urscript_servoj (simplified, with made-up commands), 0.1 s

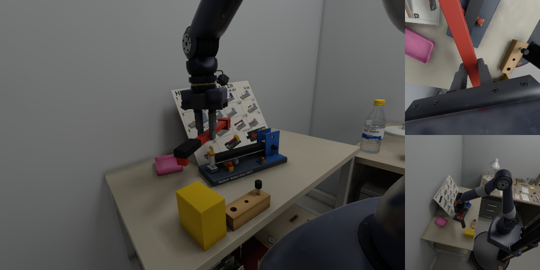R joints -13 34 93 0 52 59, 478 100 159, 1 0 -100, -72 -70 -1, 24. Torso joints 537. Camera 24 268 318, 90 -31 -31, -35 -93 -8
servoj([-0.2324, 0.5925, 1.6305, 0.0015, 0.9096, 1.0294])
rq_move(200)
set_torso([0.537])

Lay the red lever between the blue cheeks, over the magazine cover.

servoj([-0.1226, 0.5908, 1.6042, -0.0012, 0.9384, 1.2353])
rq_move(255)
